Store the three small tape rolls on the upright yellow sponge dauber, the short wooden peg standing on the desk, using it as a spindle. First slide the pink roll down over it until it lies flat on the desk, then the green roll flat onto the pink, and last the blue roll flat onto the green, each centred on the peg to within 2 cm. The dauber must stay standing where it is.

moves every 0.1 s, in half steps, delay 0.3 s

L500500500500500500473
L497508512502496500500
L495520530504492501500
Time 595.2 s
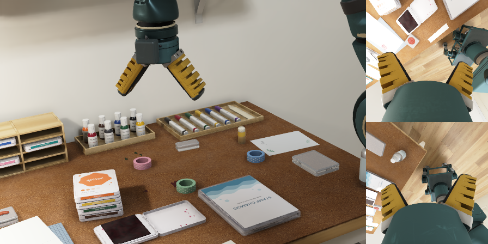C522 R620592512500600500595500469087e639498444 L486578473500600500595500469087e536481423

L489534553506488500500
L484546570508482500500
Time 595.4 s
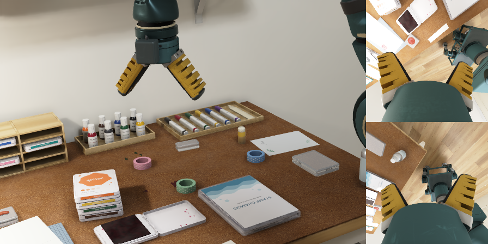C522 R620592512500600500595500469087e639498444 L486578473500600500595500469087e536481423

L482554580508478502500
L483558584510476502500
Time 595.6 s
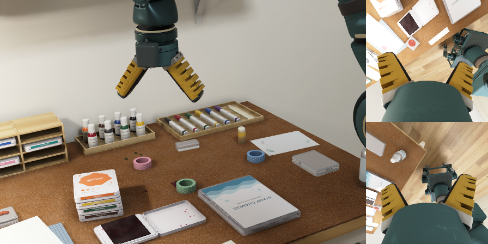C522 R620592512500600500595500469087e639498444 L486581477500600502596501473086e534482425

L482560588510476501500
L482558588510476501500
